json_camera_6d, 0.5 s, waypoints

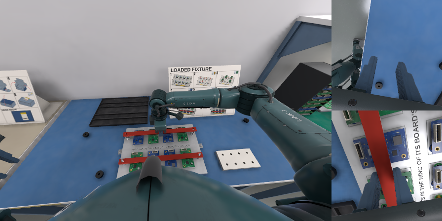R -24 106 556, 1 69 72, 9 72 -69, 22. L -468 167 323, 0 70 71, -8 -71 70, 32. Base. Camera 536, 0 -70 -72
{"right": {"position": [-0.024, 0.106, 0.556], "rotation": [0.996, -0.068, 0.052, 0.085, 0.716, -0.692], "gripper": 0.022}, "left": {"position": [-0.468, 0.167, 0.323], "rotation": [-0.996, 0.059, -0.060, -0.084, -0.710, 0.699], "gripper": 0.032}, "base": [0.000, 0.000, 0.000]}

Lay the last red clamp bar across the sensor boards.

{"right": {"position": [-0.024, 0.110, 0.560], "rotation": [0.996, -0.067, 0.053, 0.085, 0.717, -0.692], "gripper": 0.000}, "left": {"position": [-0.468, 0.167, 0.323], "rotation": [-0.996, 0.059, -0.060, -0.084, -0.710, 0.700], "gripper": 0.032}, "base": [0.000, 0.000, 0.000]}
